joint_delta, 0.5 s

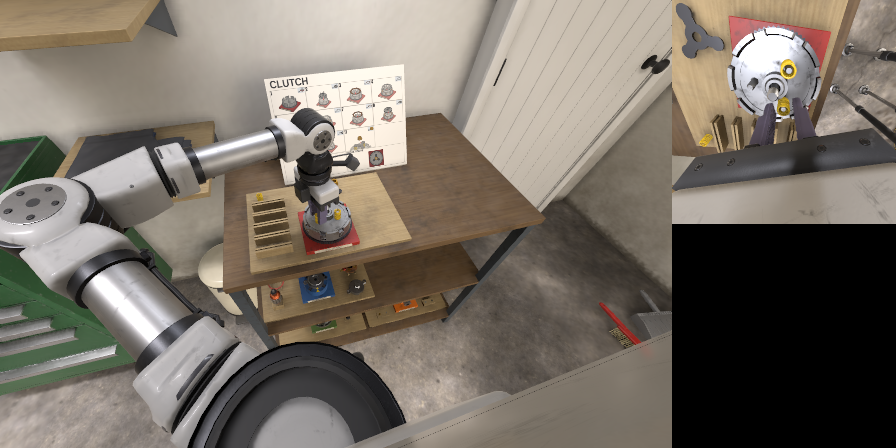R joints -44 101 90 116 80 85 1, 668 -106 95, 0 0 -100, -95 -30 0, 25. Torso joints 655. Camera 243 -22 582, 61 -18 -77, -29 -96 0

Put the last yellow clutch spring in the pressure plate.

R485509495417484517517507
